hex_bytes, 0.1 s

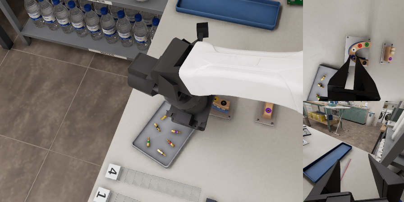R 217 624 750, -96 25 -15, -23 -32 92, 75. L 57 697 387, 24 93 26, 90 -12 -41, 16. Camera 747, -8 88 46, 100 9 0

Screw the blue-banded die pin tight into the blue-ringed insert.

8008008008008008000008168118038786D378BCA7
